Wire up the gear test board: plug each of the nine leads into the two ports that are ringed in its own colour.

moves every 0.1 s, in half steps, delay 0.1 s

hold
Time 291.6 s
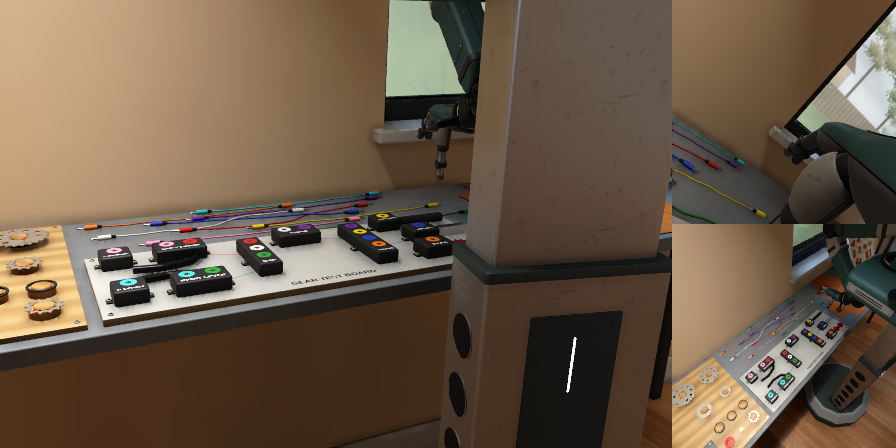C518 R550568573485588545482453586096t515488623i521606624m504606625e551472586

R500498500
Re500500503
R499500501e499500504
R500502503e499502504
hold
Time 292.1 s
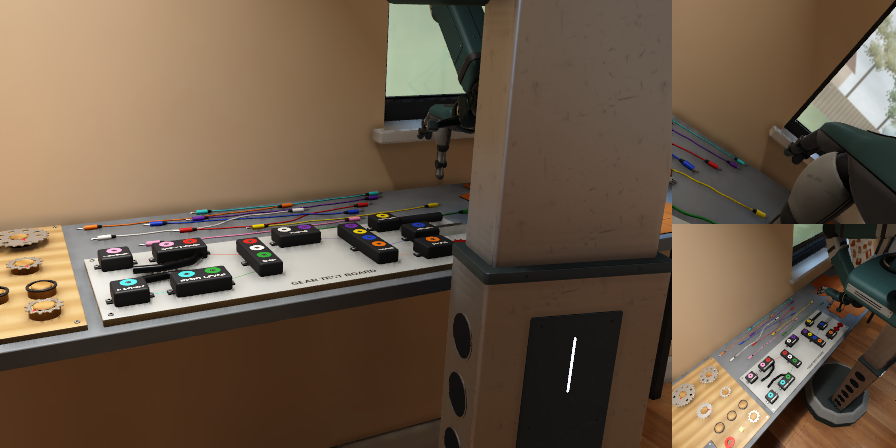C518 R550568574484588545482453586096t515488623i521606624m504606625e551472587

hold
hold
hold
hold
R500498500e497498503
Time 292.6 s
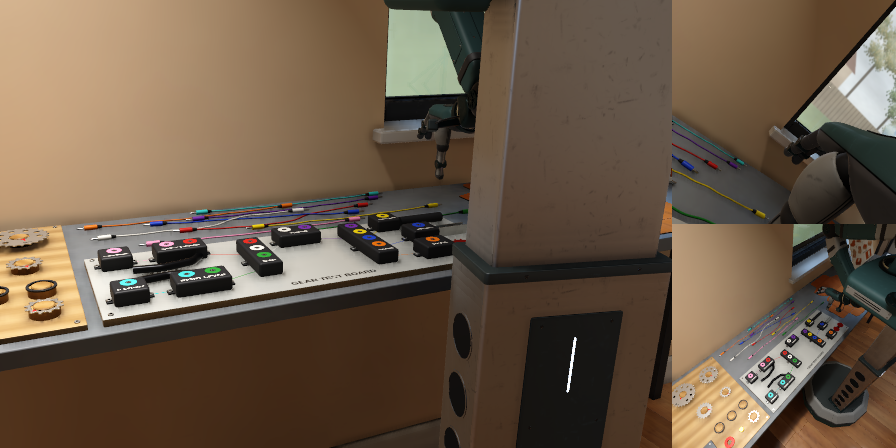C518 R550568574485588545482453586096t515488623i521606624m504606625e551472587

R500498500499500499500e499498504
Re496500504
R499500501
hold
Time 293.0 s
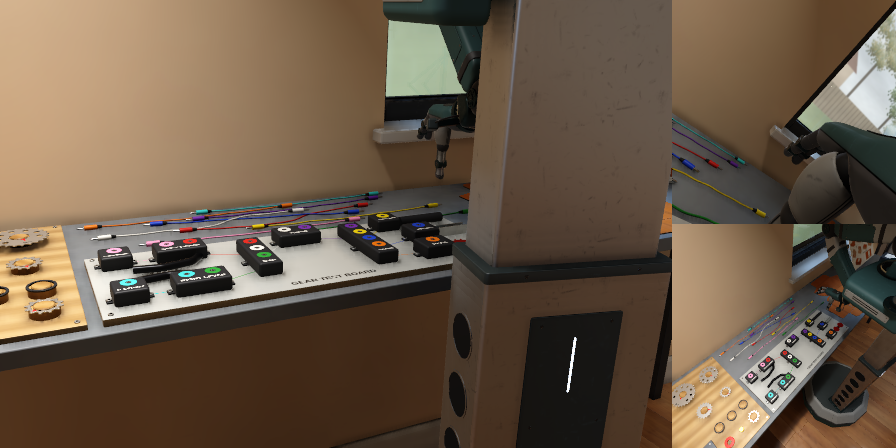C518 R550568574485588544482454587096t515488623i521606624m504606625e551472588

R500502500e499502501
R500502500
hold
hold
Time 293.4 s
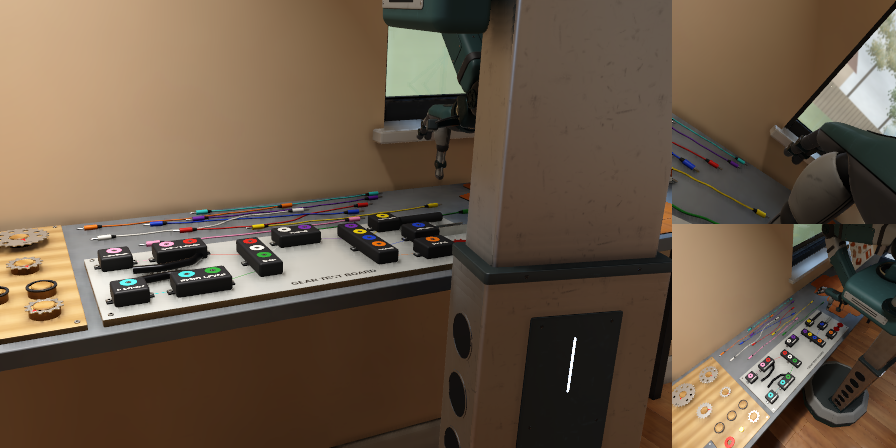C518 R550568574485588544482454587096t515488623i521606624m504606625e550472588

hold
hold
R500498500e499498501
Re500498503
hold
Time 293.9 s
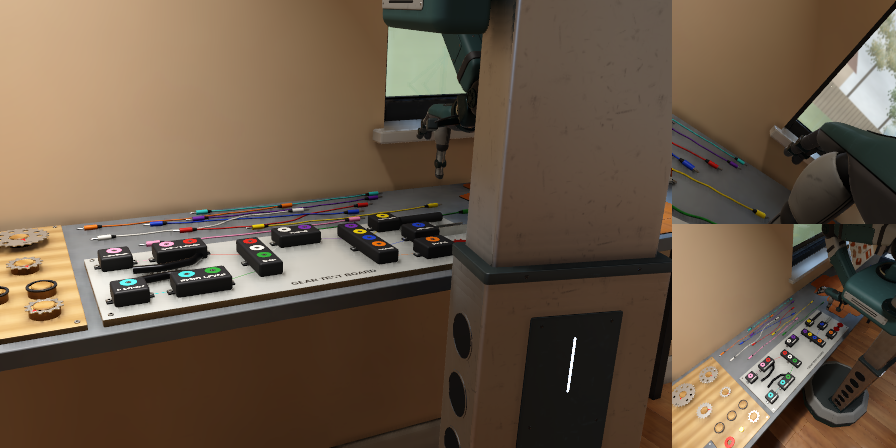C518 R550568574485588544482454587096t515488623i521606624m504606625e550472588

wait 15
Ri499500500m500490500
Ri497500500m500466493
Ri495500500m501445471
Ri495500500m502450457
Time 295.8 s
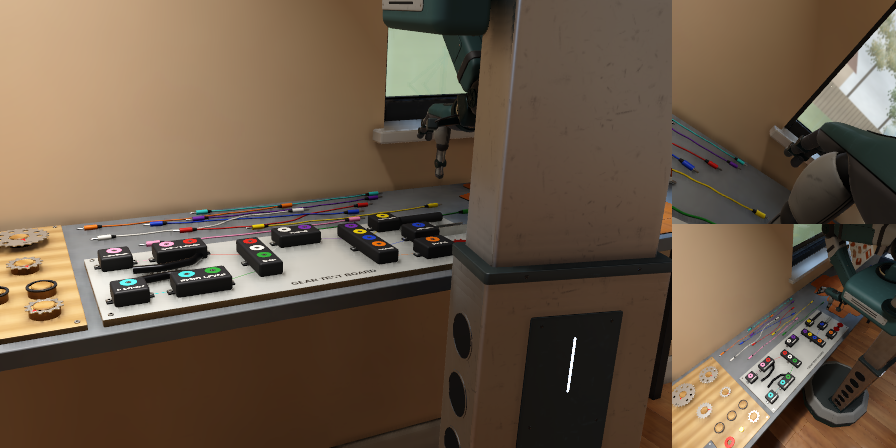C518 R550568574485588544482454587092t515488623i519606624m504584622e551472588

Rm502472461
Rm501491478
hold
Rm500499494
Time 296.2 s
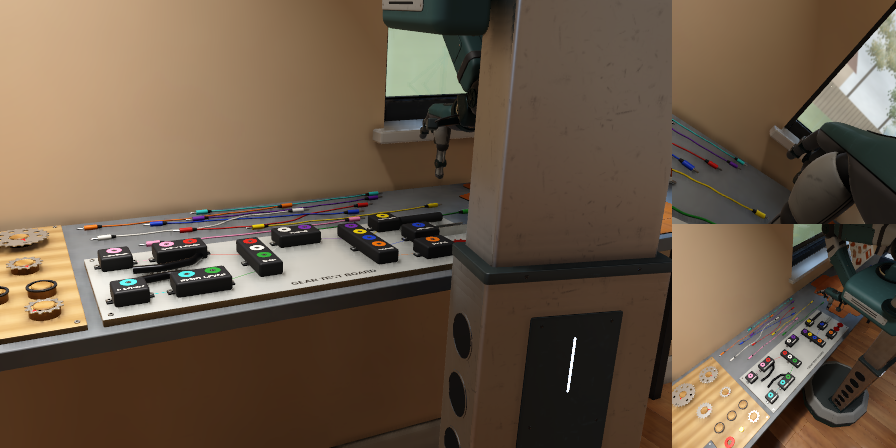C518 R550568574485588544482454587072t515488623i515605624m506544579e551472588

hold
hold
hold
hold
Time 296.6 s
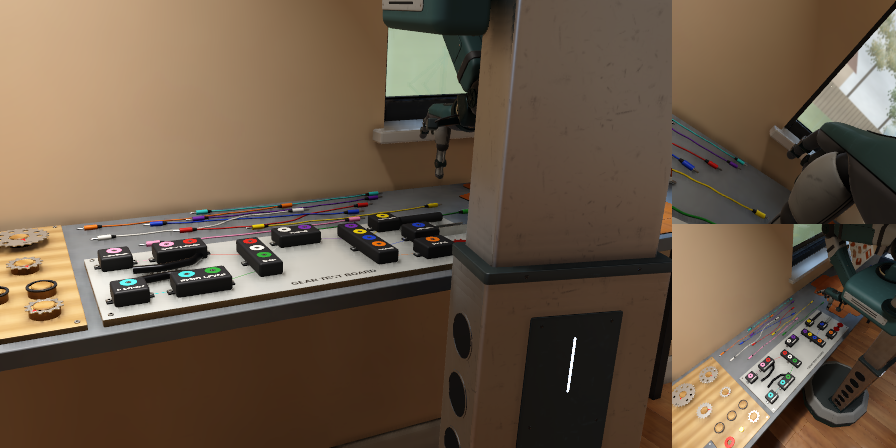C518 R550568574485588544482454587072t515488623i515605624m506543574e551472588

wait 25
R504500501500502500500t500501501i500498501
R529500504497512500500t500512501i500483499
R556498506497524500500
R583498509496534502500t500513501i500487496
R600498511494542500500t500508499i501487483
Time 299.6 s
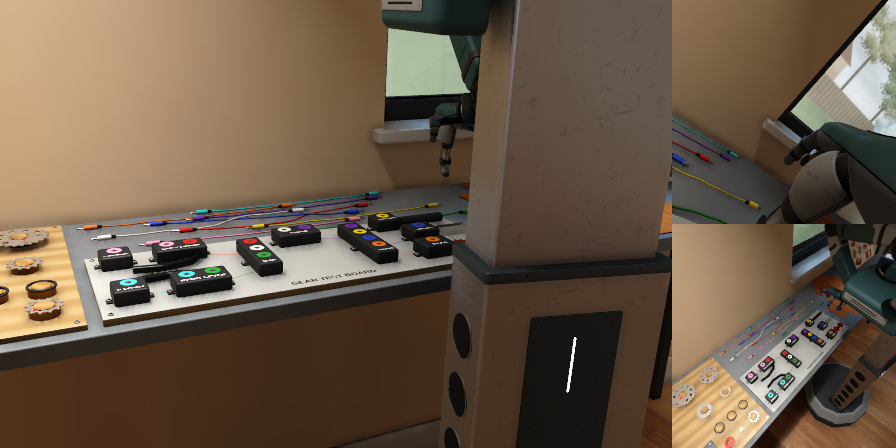C518 R558568575490589544492455589053t515498626i515589623m506543574e563472590

R616498514494548500500t500504498i501488485
R626498515493552502500t500506494i501490488
R630498516493550502500t501511486i501491496
R633498516493548502500t500511484i501488500
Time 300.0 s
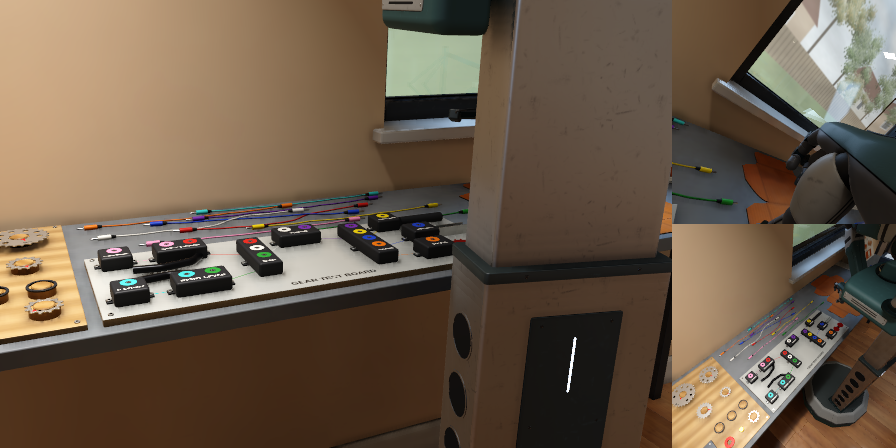C518 R582568578503591541524459588037t516507622i516575608m506543574e592465589

R633498516493546502500t500510487i501489500
R634498514495542503500t500509493i500495500
R634498514495538503500t501508498i500497500
R633496513493536505500t501511499
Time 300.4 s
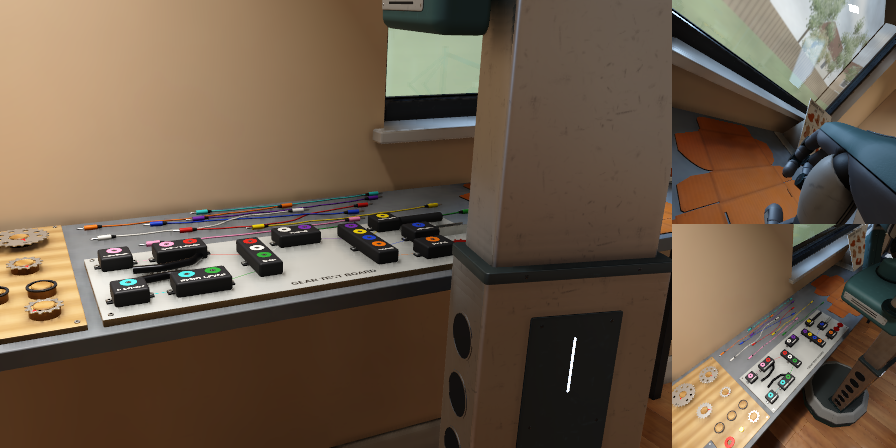C518 R610568582513593534552464578019t516520607i518565608m506543574e616452578

R630496513493532505500t501509500
R623498512496528504500t500500499i500497498
R611500510497522503500t501505497i502491495m500500498
R594504508497518503500t501501500i500499500m500501500
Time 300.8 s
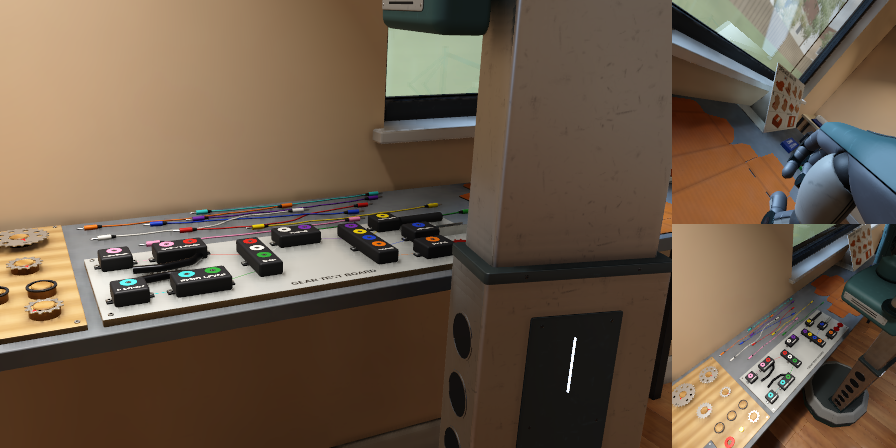C518 R636567585516595528569469565010t517528606i518562607m506543574e628441567

R574510507496512502500i500502502
R555514504497508500500t500500501i499502501m500500501
R531512501499506501500i500502501m500500501
Rt500501500
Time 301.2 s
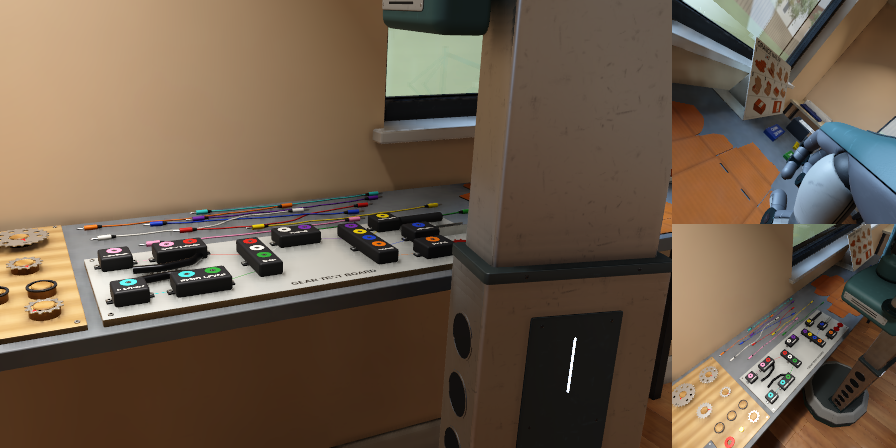C518 R650570586517595525575471560007t518530606i518561607m506544574e632441563

hold
hold
B496500500
B484500500
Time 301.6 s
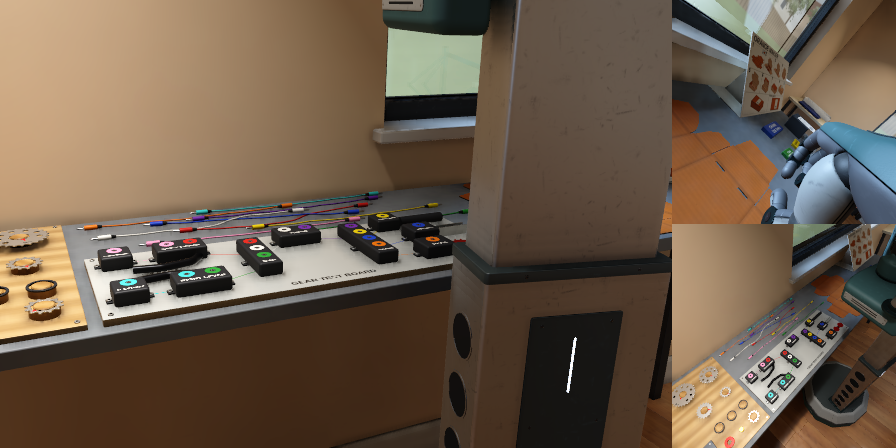C518 R651570586517596524575472559007t518531606i518563608m506544574e632441562

B469500500
B455500500
B447500500
B445500500
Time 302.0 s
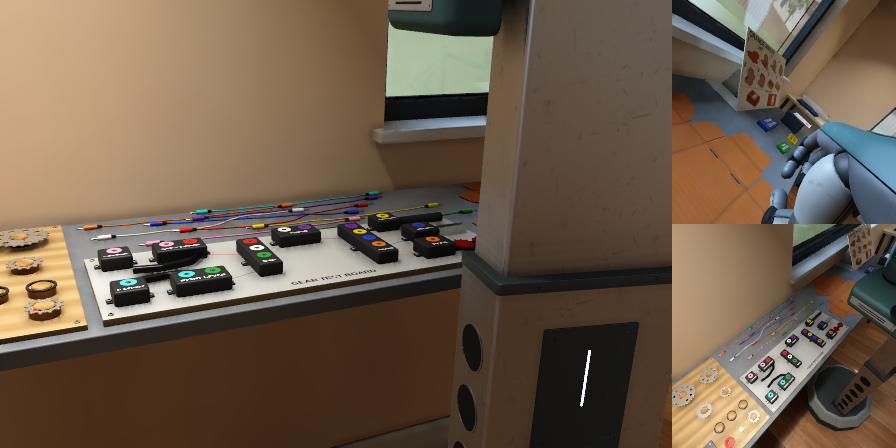C518 R654570572517596524575472559007t518531606i518563608m506544574e636441546

B451500500
B463500500
B479500500
B494500501
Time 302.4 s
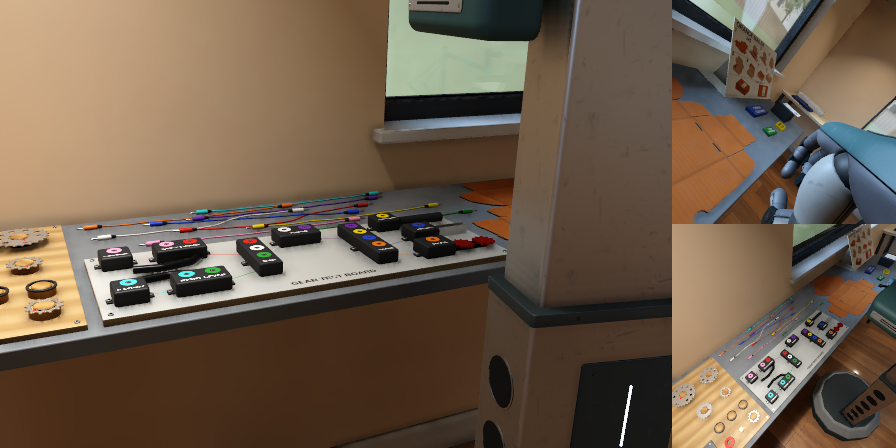C518 R658570554517595525575471559007t518531606i518563608m506544574e639441530

B501500505
B501500512
B500500519
B500500525
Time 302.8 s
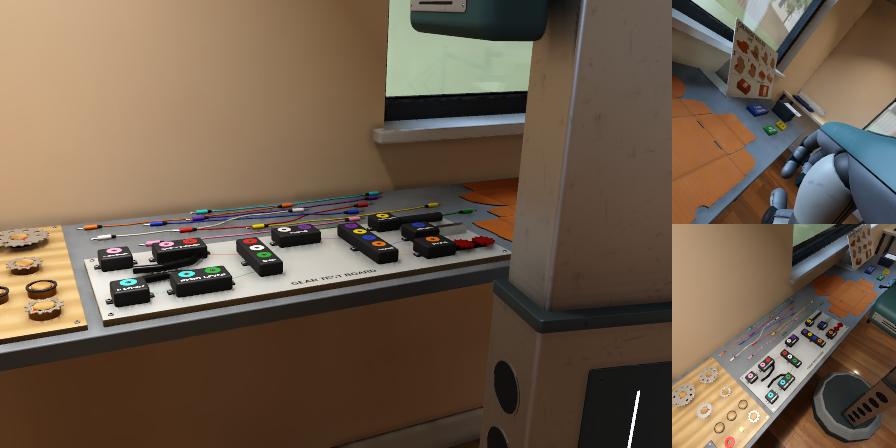C518 R656570555516596524574472561007t518531606i518563608m506544574e638441531

B500500530
B500500536
R499500501 B500500541
B500500547
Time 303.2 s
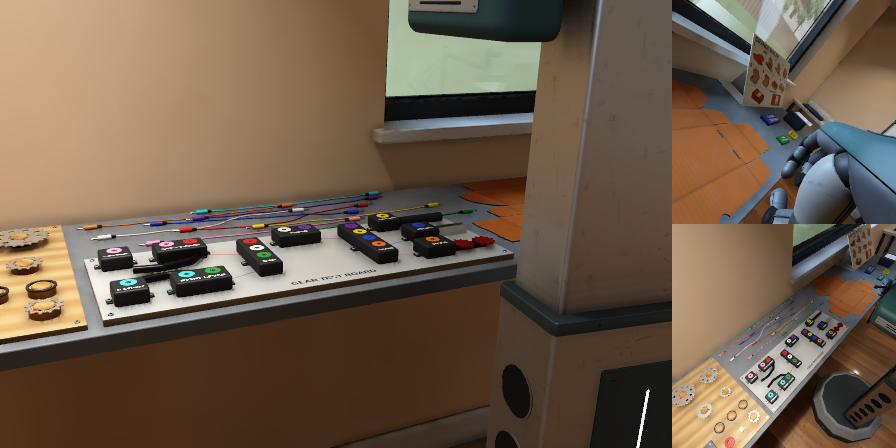C518 R646570562514596526568472568007t518531606i518563608m506544574e629441537

B500500552
B500500558
B500500562
B500500566
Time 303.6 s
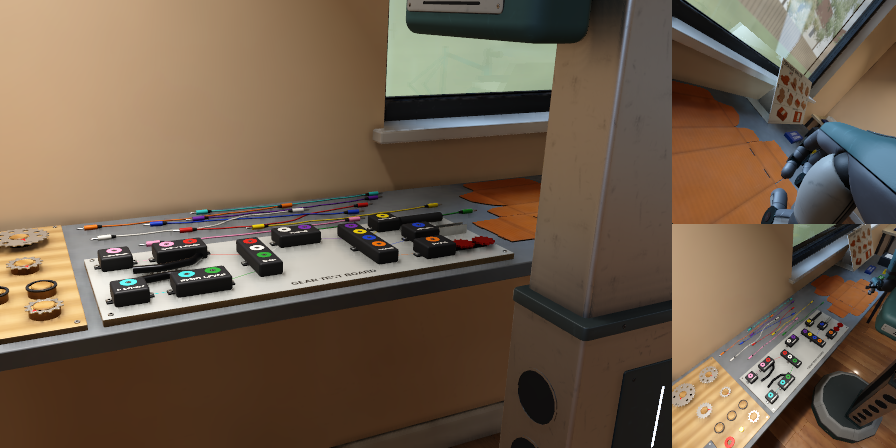C518 R629570571510596528556472578007t518531606i518563608m506544574e616441544

B500500570
B500500573
R497500500 B500500577
R497500500501498499500 B500500580
